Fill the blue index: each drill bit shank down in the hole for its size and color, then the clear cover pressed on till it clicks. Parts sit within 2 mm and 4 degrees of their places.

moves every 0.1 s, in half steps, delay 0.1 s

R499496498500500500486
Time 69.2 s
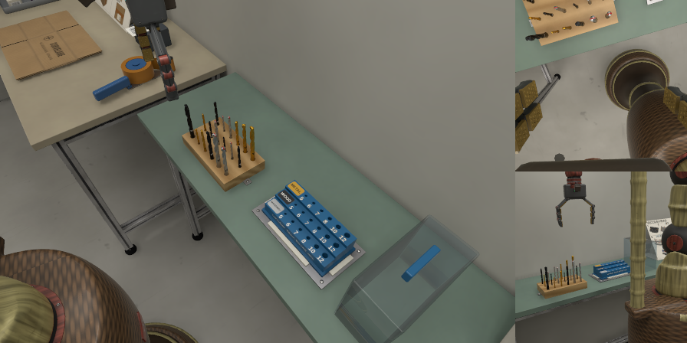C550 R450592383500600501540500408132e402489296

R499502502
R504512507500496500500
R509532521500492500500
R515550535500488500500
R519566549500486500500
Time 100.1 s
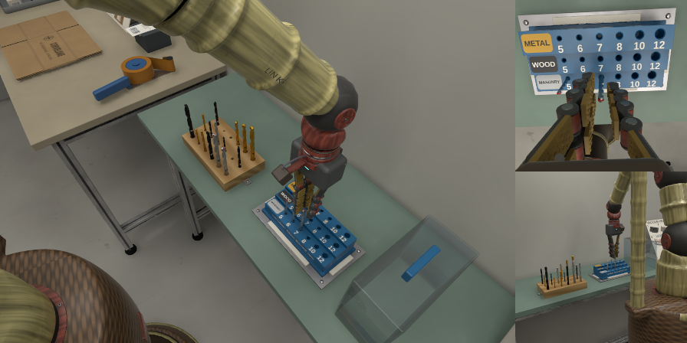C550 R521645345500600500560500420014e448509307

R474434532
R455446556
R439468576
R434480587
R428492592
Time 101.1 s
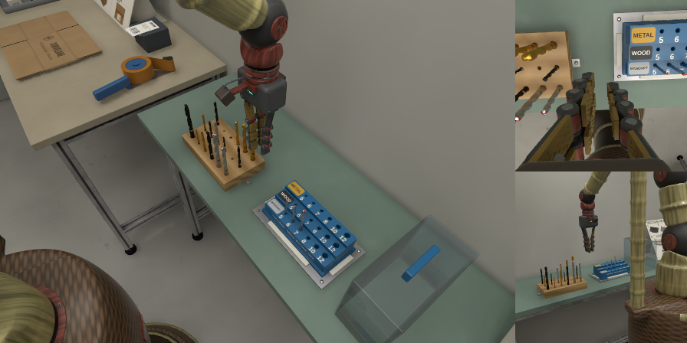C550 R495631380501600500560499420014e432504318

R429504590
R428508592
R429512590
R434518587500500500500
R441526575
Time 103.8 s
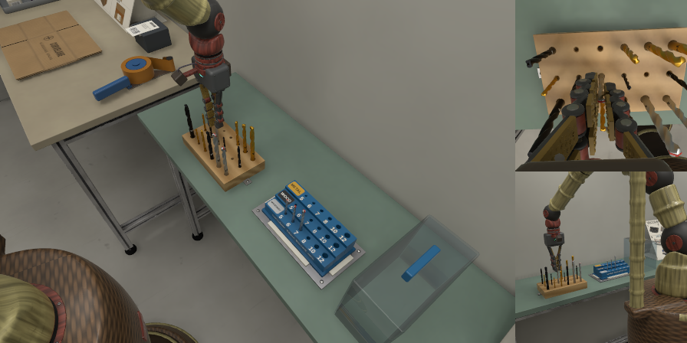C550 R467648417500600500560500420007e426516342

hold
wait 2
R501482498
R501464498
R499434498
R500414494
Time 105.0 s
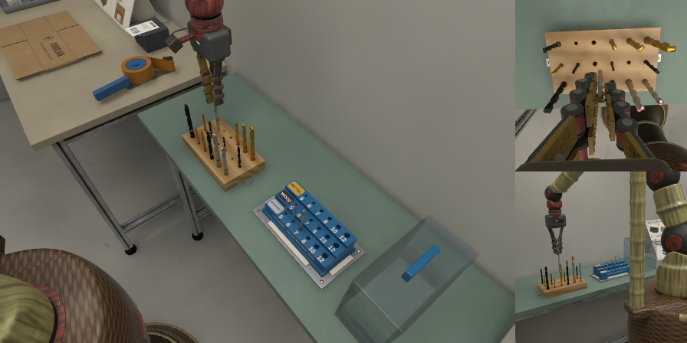C550 R471624412500600501560501420008e423506331

R565464410
R565474408
R565482410
R564486408
R565486408
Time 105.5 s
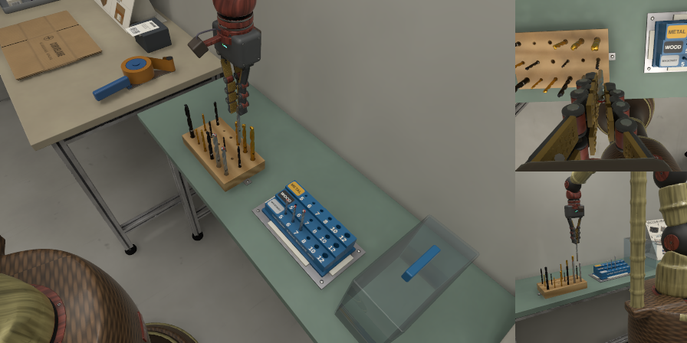C550 R487616391500600501560501420006e425501318

R566486406
R566488406
R566490406
R565492408
R565494408
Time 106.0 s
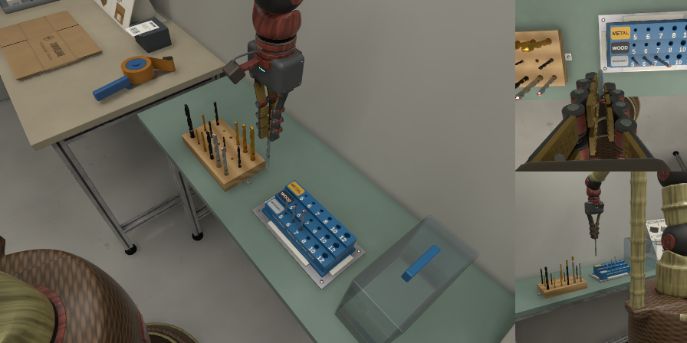C550 R504614368500600501560501420006e429499308

R565498408
R565504410
R559510415
R546518432
R533528451
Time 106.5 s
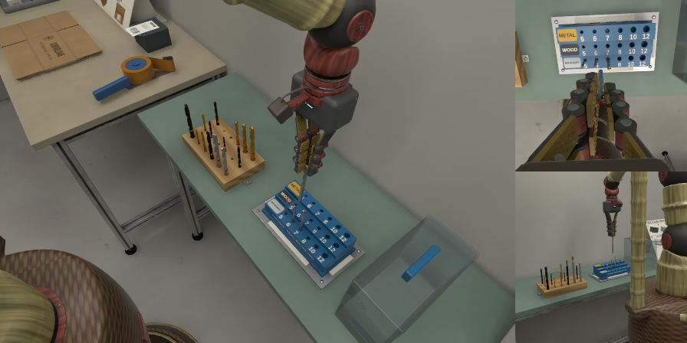C550 R520615346500600501560501420006e436500302

R516542473
R505550489
R499544498
R498530499
hold
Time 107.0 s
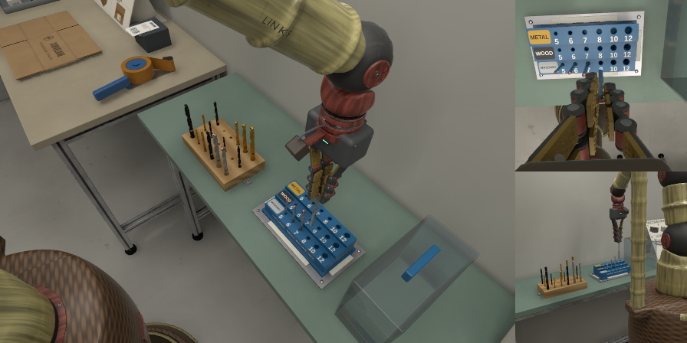C550 R525625339500600500560500420006e442503302

hold
R499496498
hold
R499498498
hold
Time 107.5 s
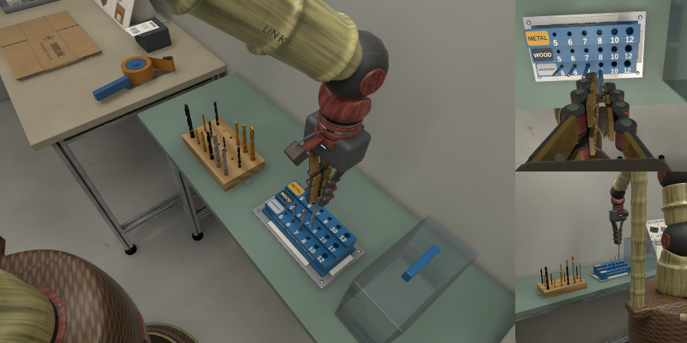C550 R525627339500600500560500420006e442504302

hold
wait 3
R499510498
R499524498
R499538498
R499540498
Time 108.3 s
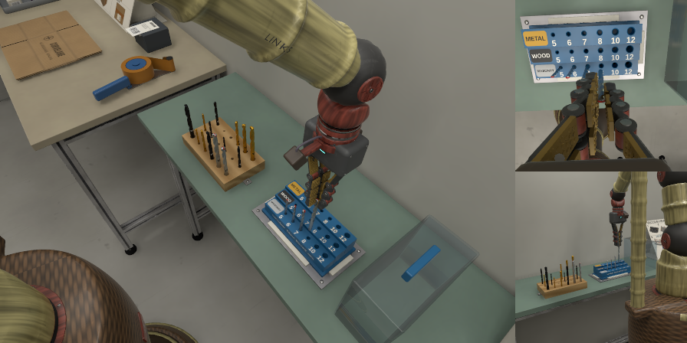C550 R525631339500600500560500420006e444505302

R499536498
R499528498
R499524498
R497524495
R497526495
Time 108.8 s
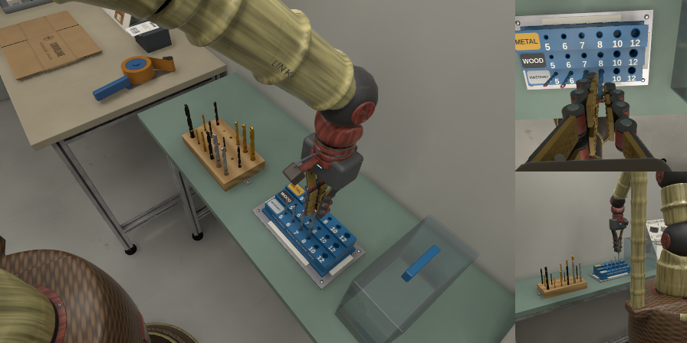C550 R525640339500600500560500420006e447508304

R499528498
R499522498
R499514498
R499504498
hold
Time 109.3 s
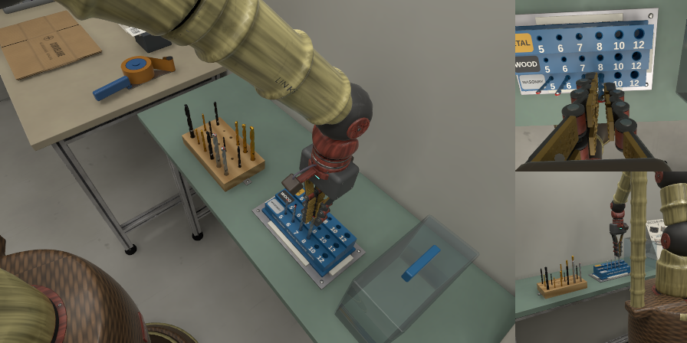C550 R525646339500600500560500420006e450511305

hold
R499500498500500500510
R499500498500500500509
hold
hold
hold
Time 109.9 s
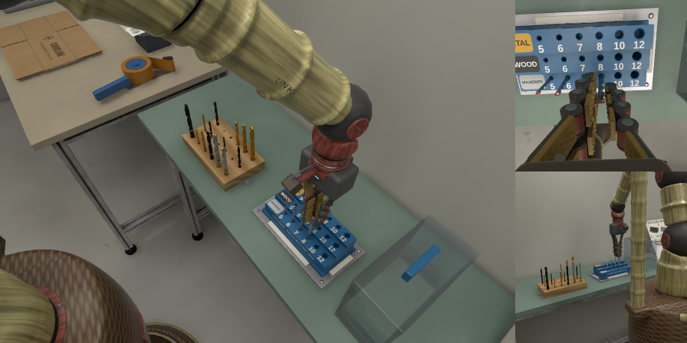C550 R525646339500600500560500420012e450511305

hold
hold
hold
hold
R499482498
R499468498
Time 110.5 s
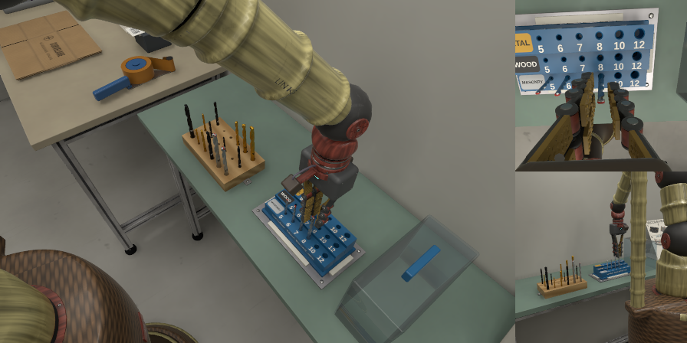C550 R525646339500600500560500420015e450511305

R498448499
R491440504
R475438522
R453450543
R434462562
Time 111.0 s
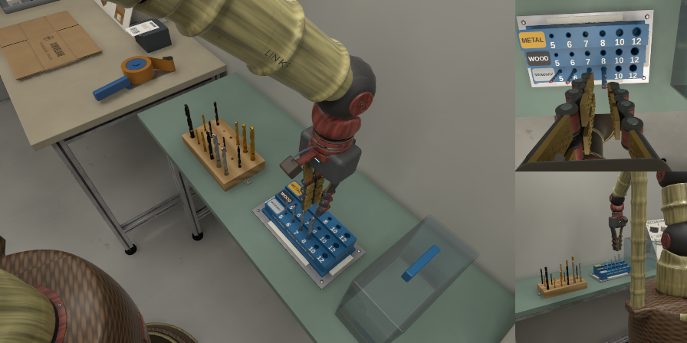C550 R523635341501600500560500420015e444506304

R426474570
R421484573
R420490575
R419494575
R419498575
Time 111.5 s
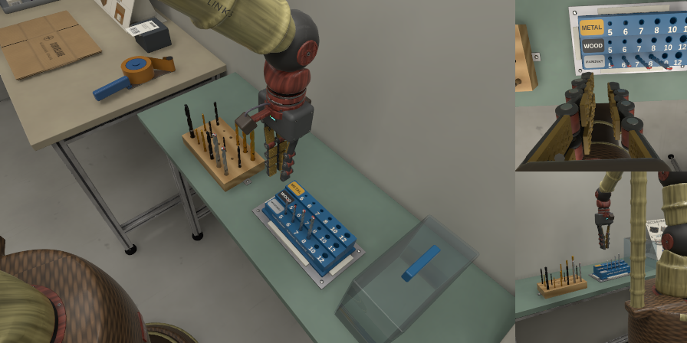C550 R505629359501600500560499420015e433502308

R419500575
R421502573
R422508571
R425516568
R438526557
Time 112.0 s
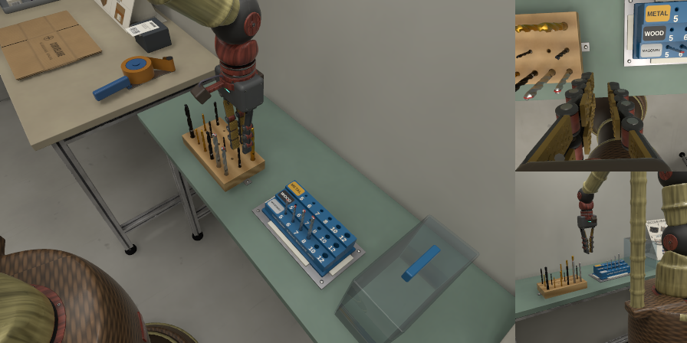C550 R485630379501600500560499420015e425501315

R455534541
R476544520
R491550504
R499542496
R499528496
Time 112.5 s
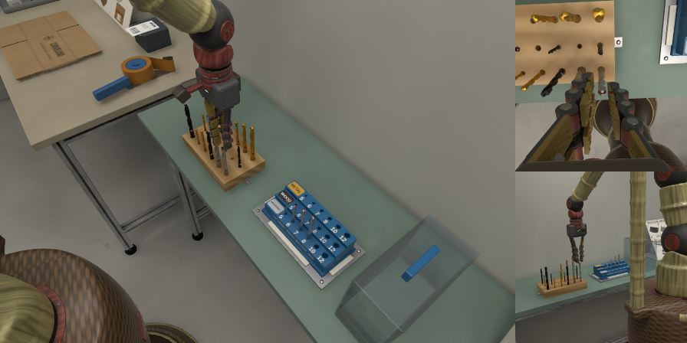C550 R475640389500600500560499420015e425505323

R499510498
R499502498
hold
hold
hold
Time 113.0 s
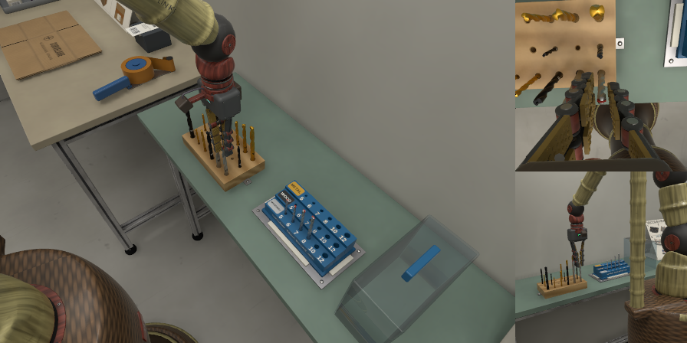C550 R475644389500600500560500420015e426507324

hold
hold
R499496498500500500485
hold
hold
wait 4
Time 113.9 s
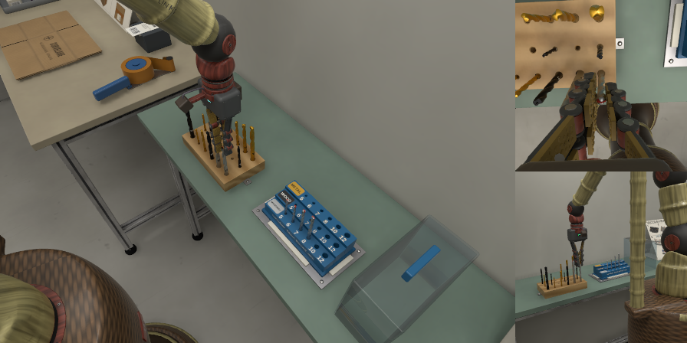C550 R475644389500600500560500420009e426507324

hold
hold
hold
hold
hold
R499482498
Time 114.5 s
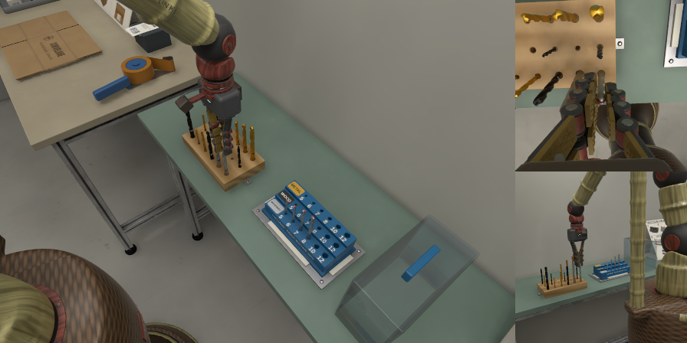C550 R475644389500600500560500420008e426507324

R499466498
R499440498
R502422494
R515412483
R530416467
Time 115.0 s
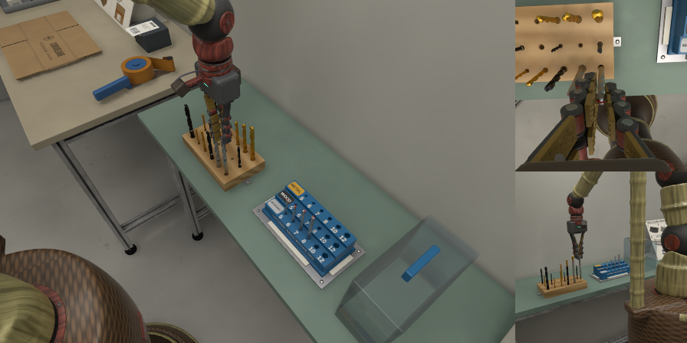C550 R475632388500600501560500420008e423503320

R548428449
R562438436
R570450428
R573458425
R574468421
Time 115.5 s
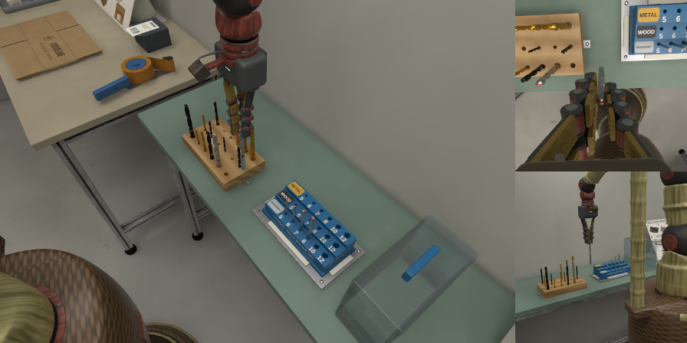C550 R489616374500600501560501420008e423498310

R574470421
R575474419
R575476419
R577476420
R574476421
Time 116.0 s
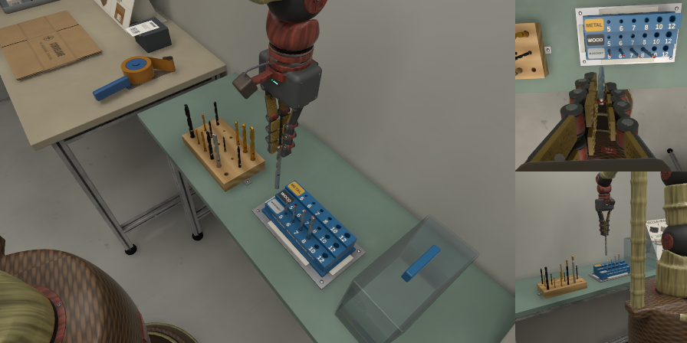C550 R509610355500600501560501420008e428497303

R574480423
R569490424
R560510436
R545532450
R528552468
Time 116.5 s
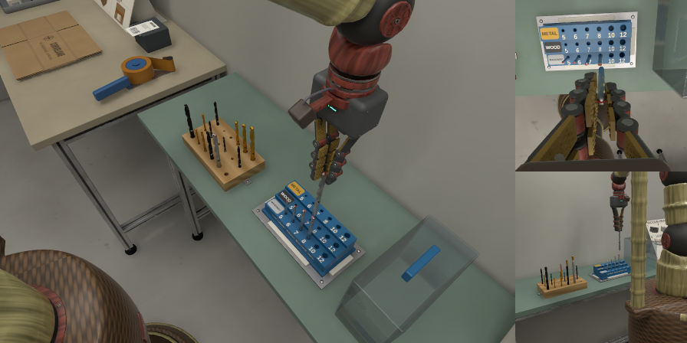C550 R526609337500600500560500420008e436499298

R513558483501500498500
R502546492
R499526498
R499510498
hold
